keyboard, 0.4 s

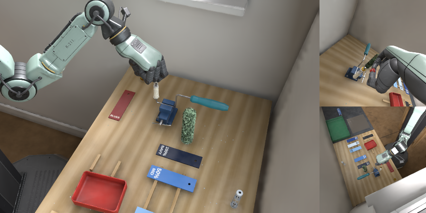R -33 665 670, 6 100 -3, 88 -7 -47, 3, tips 23 39 128, 25 68 130, 8 54 74, -13 53 66. Base. Camera 859, 0 76 64, 100 1 0

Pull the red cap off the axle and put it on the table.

> a32 f71 s36 e5 x3 thumb -1 -1 0 index -1 1 1 ring 0 -1 1
